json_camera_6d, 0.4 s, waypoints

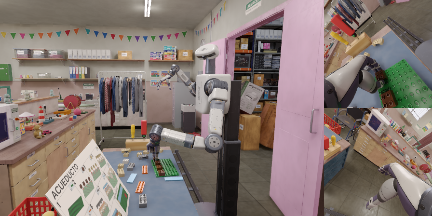R 21 -182 1875, 0 99 13, -100 0 -7, 96, tips 15 -12 123, 21 106 124, 4 106 125, -13 107 122, -28 104 102. L -40 318 1259, 0 99 14, 20 14 -97, 25, tips 15 -26 124, 24 -66 125, 7 -66 125, -10 -43 56, -22 -41 51. Base. Camera 522, 0 -99 -13
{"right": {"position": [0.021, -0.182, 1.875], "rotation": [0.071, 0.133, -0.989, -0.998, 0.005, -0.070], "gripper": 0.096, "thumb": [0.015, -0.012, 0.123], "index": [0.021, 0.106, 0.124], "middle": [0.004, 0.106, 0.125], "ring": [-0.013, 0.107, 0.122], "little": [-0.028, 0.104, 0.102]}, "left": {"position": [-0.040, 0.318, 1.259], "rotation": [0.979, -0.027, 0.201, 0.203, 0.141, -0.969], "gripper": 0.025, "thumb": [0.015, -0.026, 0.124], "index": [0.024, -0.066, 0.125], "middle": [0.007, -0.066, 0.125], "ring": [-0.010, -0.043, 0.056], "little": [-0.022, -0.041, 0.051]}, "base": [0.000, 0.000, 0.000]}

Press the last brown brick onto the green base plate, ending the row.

{"right": {"position": [0.019, -0.182, 1.875], "rotation": [0.071, 0.133, -0.989, -0.997, 0.007, -0.070], "gripper": 0.096, "thumb": [0.015, -0.012, 0.123], "index": [0.021, 0.106, 0.124], "middle": [0.004, 0.106, 0.125], "ring": [-0.013, 0.107, 0.122], "little": [-0.028, 0.104, 0.102]}, "left": {"position": [-0.040, 0.313, 1.259], "rotation": [0.979, -0.034, 0.203, 0.206, 0.137, -0.969], "gripper": 0.034, "thumb": [0.016, -0.021, 0.124], "index": [0.025, -0.072, 0.125], "middle": [0.006, -0.072, 0.125], "ring": [-0.010, -0.043, 0.056], "little": [-0.021, -0.041, 0.052]}, "base": [0.000, 0.000, 0.000]}
